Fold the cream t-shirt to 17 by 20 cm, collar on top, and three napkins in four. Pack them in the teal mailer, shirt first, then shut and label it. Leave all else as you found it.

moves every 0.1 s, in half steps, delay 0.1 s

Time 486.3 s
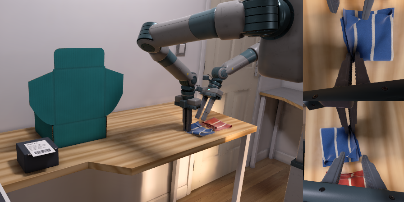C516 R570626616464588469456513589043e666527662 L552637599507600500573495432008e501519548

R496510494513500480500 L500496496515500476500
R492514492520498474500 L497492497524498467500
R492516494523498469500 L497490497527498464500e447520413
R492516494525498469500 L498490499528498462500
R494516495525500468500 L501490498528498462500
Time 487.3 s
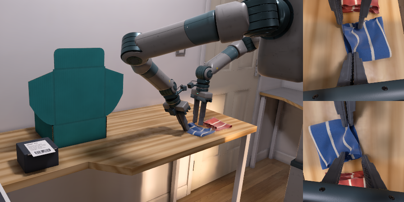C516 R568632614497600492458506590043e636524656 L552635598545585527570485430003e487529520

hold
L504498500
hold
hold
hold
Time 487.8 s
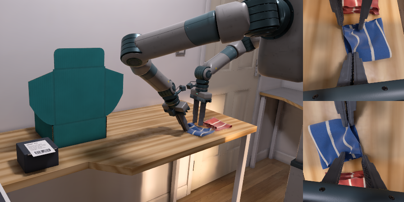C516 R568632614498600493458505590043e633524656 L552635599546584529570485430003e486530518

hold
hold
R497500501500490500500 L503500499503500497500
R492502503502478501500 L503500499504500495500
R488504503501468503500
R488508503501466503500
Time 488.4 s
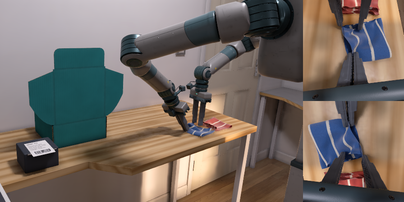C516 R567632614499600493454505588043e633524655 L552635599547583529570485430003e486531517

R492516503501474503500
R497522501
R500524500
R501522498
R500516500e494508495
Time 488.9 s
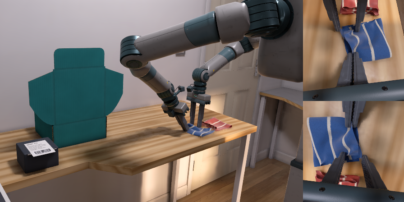C516 R565636615498600494440504580043e631525654 L552635599548582530570485430003e486531517

R502510501500500500500
hold
hold
hold
hold
hold
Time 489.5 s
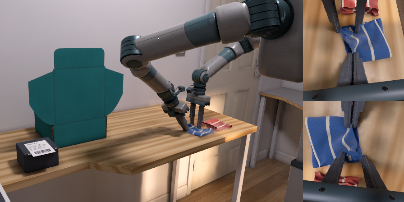C516 R565637615499600493440505580043e630525654 L552635599548582530570485430003e486531517

L502498501
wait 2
R503508499500500500495
R503508497500500500490
R504508495
R504508495501500503497 L503498499
R506508496
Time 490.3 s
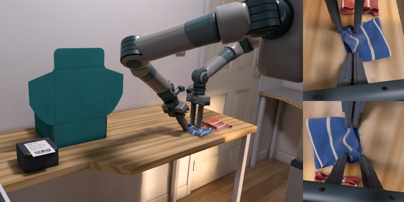C516 R565637614499600493440505580031e630525654 L552635599548582530570485430003e486532517

R506508496501500503496
R507508494
R506508496502500501496
R506508496
R506508496502500501496
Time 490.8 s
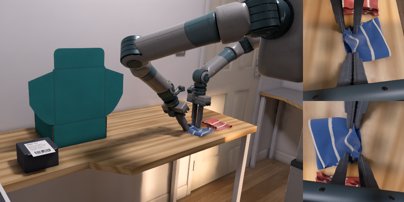C516 R566637614499600493440505580023e630526654 L552635599548582530570485430003e486531517

hold
R506510496500502500496
hold
R506508496500502500495
R507508494
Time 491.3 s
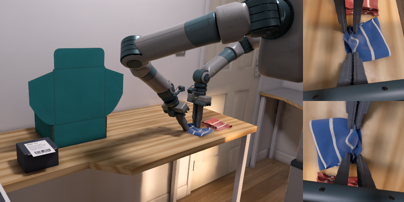C516 R566637613499600493440505580012e630526654 L552635599548582530570485430003e486531517

R507510494502500501497
hold
R507510494500500500495
R509510495500500500495
R510510493
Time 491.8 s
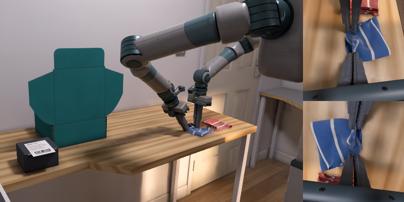C516 R566637612498600494440504580004e630526654 L552635599548582530570485430003e486531517

hold
hold
R509510495498500499490
hold
hold
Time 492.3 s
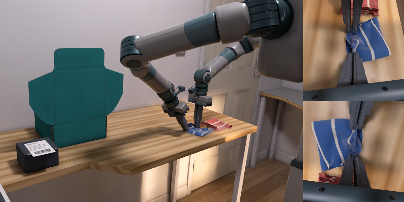C516 R567637612498600494440504580004e631526654 L552635599548582530570485430003e486531517

hold
R508500497496500505500 L501494498499500508500
R505486498492500514500 L502488496497502516500
R505466498486500522500 L502474496498504525500
R504444500481502527500 L501458494494504532500e500436548
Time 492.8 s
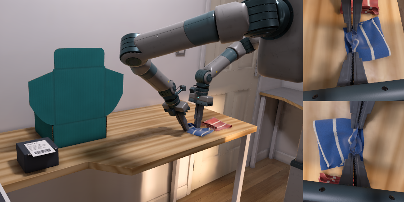C516 R567636612494599491440504580003e633526655 L552634599544585529570488430003e486529519

R504422500483502528500 L501436494492506532500e500426548
R505412498485500524500 L501420494490506528500e502418549
R506420496489500519500 L500424496490506522500
R504438495492500512500 L500438496493504516500
R503462497 L500462496
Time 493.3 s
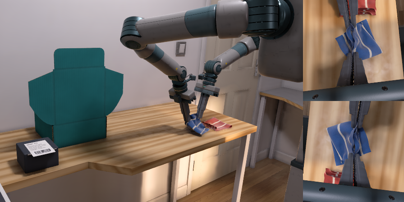C516 R568621612478596481440502580003e649520661 L552622598528593523569498427003e486515527

R501480498498500504500
R501492498
L502498496498502499500
hold
hold
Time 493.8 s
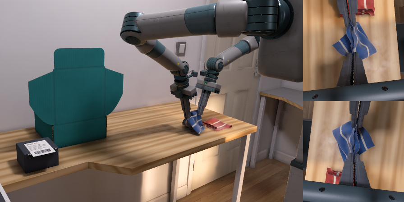C516 R568618612476595480440502580003e652518662 L552618598526594522568498427003e486511529

L501498498500500500500
R499504497500498500500 L500502496500496500500
R496510498499492497500 L499510493498490499500
R490518498497484497500e468498494 L499518488497482497500
R486524498495480496500 L498526486495476496500
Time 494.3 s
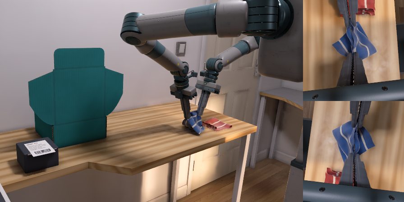C516 R568619612477595479438502578003e652519662 L551619597525594521570497429003e486511528

R479528497494476495500 L495530482494470495500
R477532497494474493500 L496532480494468495500
R477532497494474493500 L493532482494468495500
R476532496495476491500 L493532482494468493500e499530482
R476530496495476491500 L493530482492468492500e498528479
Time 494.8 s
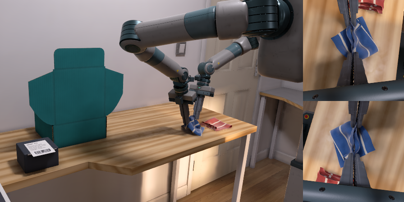C516 R563625612485595471426508566003e643520660 L550625594524594522583492445003e485518525

R475528498495476491500 L492530483492468492500e499526482
R475528498495478491500 L493530486492470492500e500530480
R476530500497480492500 L495530491494472493500
R481528503498484495500 L496528494496474494500
R485522504500486496500 L496522498498478495500
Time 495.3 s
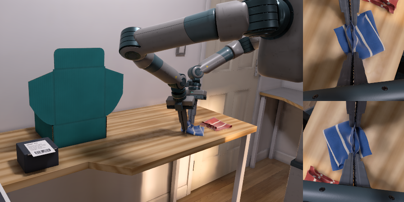C516 R558632612496594467417516554003e633525655 L548632592525594523592484464003e485524520

R492516503499490497500 L498516499499484497500
hold
hold
hold
L503500499500500500500
hold
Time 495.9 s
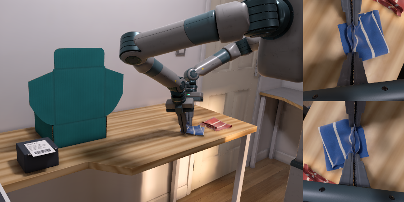C516 R556634612500594466415517549003e629528652 L548635592524594524595483473003e486528518

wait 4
R504498502
hold
hold
hold
L501498498
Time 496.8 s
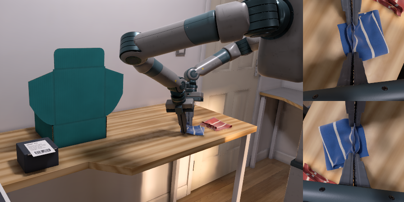C516 R557634613500594466415517549003e629528652 L548635592525594524595482472003e486528518

hold
R501500498500500500510 L501498498500500500507
R501500498500498500506 L500498500500502500500
R499498497500496500504 L500498500502502501507
R496498498501494503500 L498498499
R493498501501494503500 L496498498501498503500
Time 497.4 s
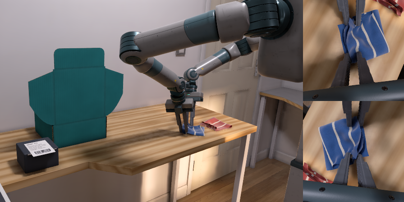C516 R556635613500594466414517548017e629528652 L548635592525594524594483472017e486528518

R485498504502492505500 L489498500502494505500
R477498507501490507500 L482498501503490508500
R470498508503488508500 L478498501502488510500
R466496511504488511500 L473498501504488511503
R468490508504490511500 L477492503504490511500
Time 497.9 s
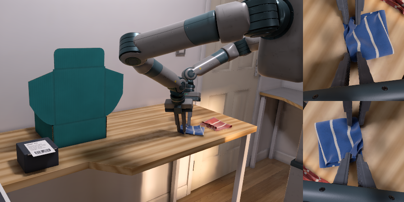C516 R552635614498594467410513542017e627529651 L544635592519594527596487476018e485529517

R475480506505492513509 L482480501504492511506
R489460504504494511500 L495460498504492511500e495482502
R506444501502492510511 L509442495502494510504
R524440495500488509500 L528440491498500510500
R542448490498484510505 L543446486493506510505
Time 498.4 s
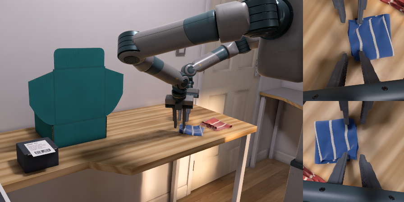C516 R549628615493595469407506537030e627526652 L542628592511595530598494482030e484527515

R556456488494478513500 L561456481490510513500
R567464486491472516505 L573464480487514514505
R573472489490468517500 L581476481484516517500e540488592
R574484491487466518504 L582490484482516516504e551492602
R573496498487466518500 L578510487478514514500
